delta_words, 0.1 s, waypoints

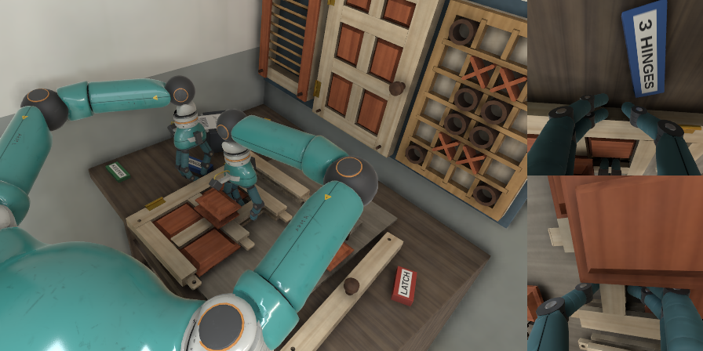R -3 709 699, 15 98 -12, -70 19 69, 35, tips 0 -28 145, 12 24 146, -12 24 146. L -136 706 829, 16 98 -15, 69 0 73, 18, tips 0 18 146, 12 -17 147, -12 -17 146. Base. Camera 742, 4 65 76, 100 -6 0

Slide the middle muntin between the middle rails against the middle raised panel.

R away 1 tipaway 0 open 7t500498499i500507501m500504501 L right 1 down 1 near 1 tipaway 0 open 1t500500500i500500500m500500500 B500500500
